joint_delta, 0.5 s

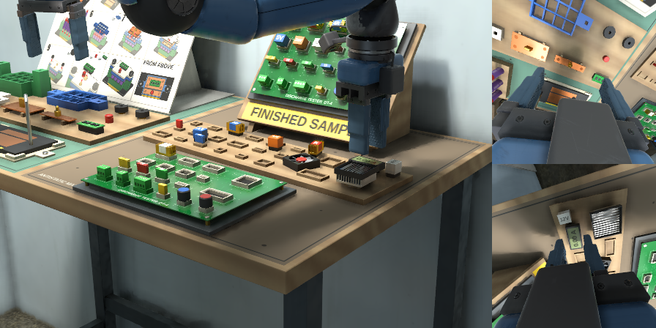R joints 22 29 65 0 -94 78, 569 -412 874, 0 0 -100, -99 17 0, 32. L joints -5 16 101 0 -111 13, 532 174 957, 9 -1 -100, 14 -99 2, 94. Torso joints 747. Base. Camera -413 -874 1217, 78 53 -33, 56 -83 -2

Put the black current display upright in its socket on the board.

R499500461500539511500 B500500500
